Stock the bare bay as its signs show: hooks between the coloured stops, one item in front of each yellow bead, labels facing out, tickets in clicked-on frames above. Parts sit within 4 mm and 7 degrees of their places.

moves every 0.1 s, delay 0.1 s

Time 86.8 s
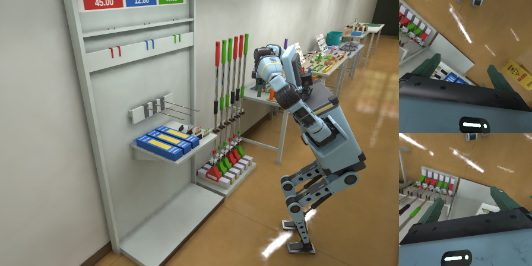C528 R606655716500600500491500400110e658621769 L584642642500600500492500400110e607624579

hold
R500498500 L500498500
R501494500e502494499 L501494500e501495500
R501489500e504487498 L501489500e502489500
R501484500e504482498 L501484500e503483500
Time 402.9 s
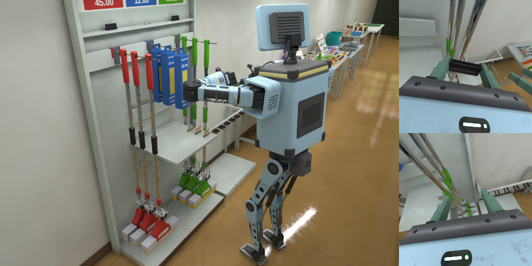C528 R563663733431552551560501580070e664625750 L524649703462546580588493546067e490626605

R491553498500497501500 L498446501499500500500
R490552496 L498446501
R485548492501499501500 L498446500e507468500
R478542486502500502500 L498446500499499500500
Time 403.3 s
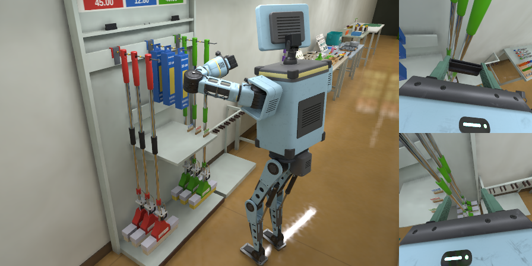C528 R559687731429551549558502582070e661640748 L523626703462547579588493546067e491613604

R472535480503502503500 L498446500
R467532476504504504500e456530480 L498446500
R465530475504504505500 L498446500500500501500
R465529474504504505500 L498446499
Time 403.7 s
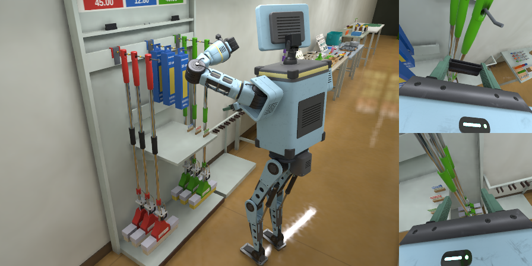C528 R546702722428545553560501580070e646654742 L522602703461548579588494547067e495600605

R466528475503503504500 L496447498499499501500
R464527473503502503500 L492447495499498501500
R462524472503499503500 L488449491499496501500
R461521471502497502500 L484450488499495501500e513476497
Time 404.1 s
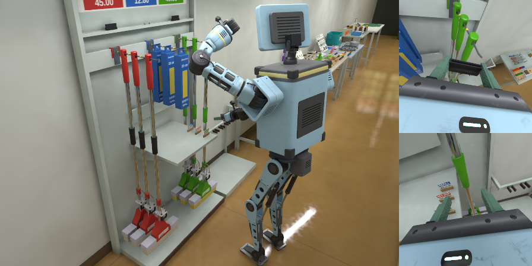C528 R532713712428538558563501577070e628666727 L520581702460549577587495548067e500589606

R461518472501496500500 L484449488499495502500e516473497
R465515475500495499500 L484450488499495502500
R476511482500496500500 L485451488499496502500
R486506490500498500500 L485453489499496501500
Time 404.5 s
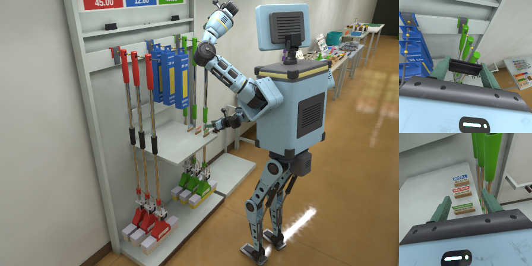C528 R515721699424536554558500581070e616671712 L512556696453550573583498555067e506579605

R494502496 L489464492500496501500
L493478495500497501500
R500501500 L496490497
L498496499
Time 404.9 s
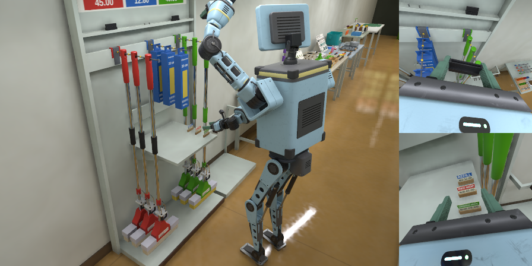C528 R512722697424535554558500582070e613672708 L508543693449550570581500559067e512571607

hold
hold
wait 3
R499500501
hold
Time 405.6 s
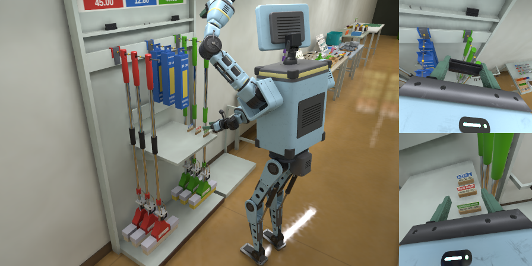C528 R512722697424536554558500582070e613672708 L508543692449550570581500559067e513571607

hold
hold
R498505501
R496510502
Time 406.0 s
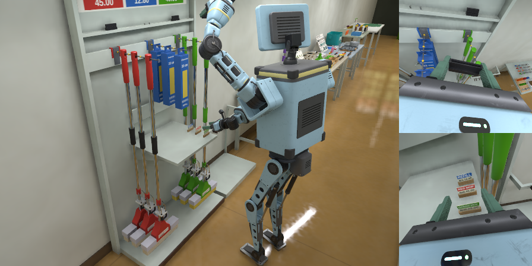C528 R512722697423536554557500582070e613672708 L508543692449550570581500559067e513571607

R496514502500499499500
R497516502
R498516501
R499515500
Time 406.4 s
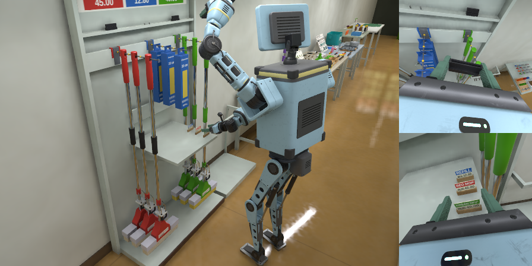C528 R510729698423536553557500582070e613674705 L508543693449550570581500559067e513571607

R500511500
R500507501500500500497
R500504500
hold
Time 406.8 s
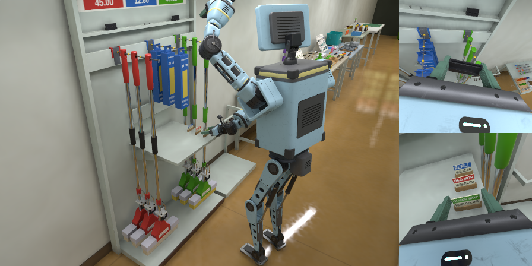C528 R510733698423536553557500582067e612676701 L508543692449550570581500559067e513571607

R500501499500500500497
hold
R500500500500500500497
hold
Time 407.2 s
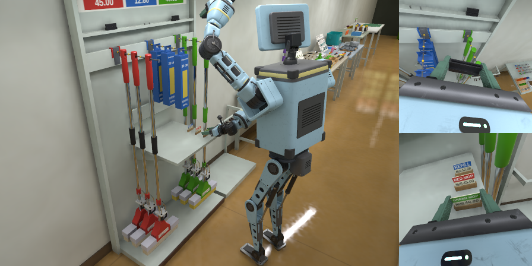C528 R510733698423536553557500582061e612676701 L508543692449550570581500559067e513571607

R500500500500500500497
R500500500
R500500500500500500497
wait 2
R500495500e498495504
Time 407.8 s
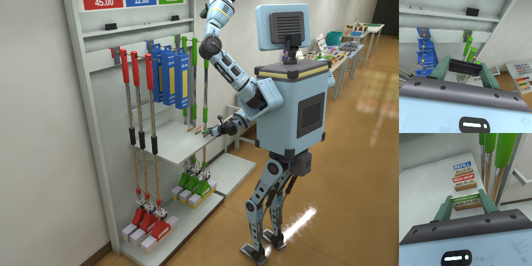C528 R510733698423536553557500582059e612676701 L508543693449550570581500559067e513571607

R501490500
R501483501
R504478503499501501500
R513479511499504501500
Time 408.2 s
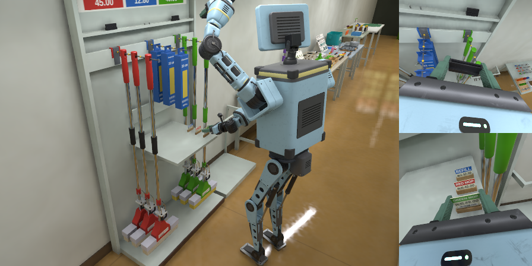C528 R510728698423536553557500582059e612674704 L508543692449550570581500559067e513571607

R523483519498506502500
R533486526497508503500
R539487531497509503500
R540483530496507502500e530491534
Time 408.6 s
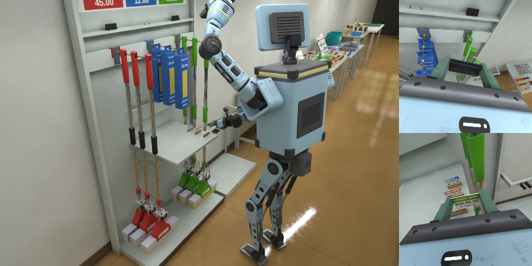C528 R522721707428536559565505576059e619672715 L508543693449550570581500559067e513571607

R538478527495504501500e532485536
R536473525494501500500e535480536
R535470523493498499500
R534467522493498498500
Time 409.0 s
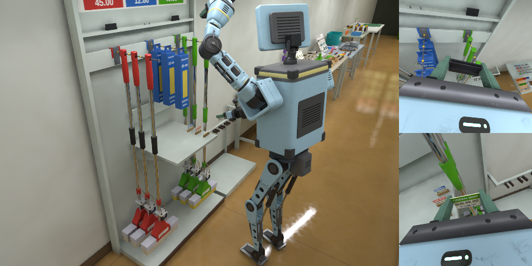C528 R539710719430540559568511573059e633666730 L508543692449550570581500559067e513571607

R534469521493498498500
R534468521494497499500
R534468521494497499500
R532465520494498498500
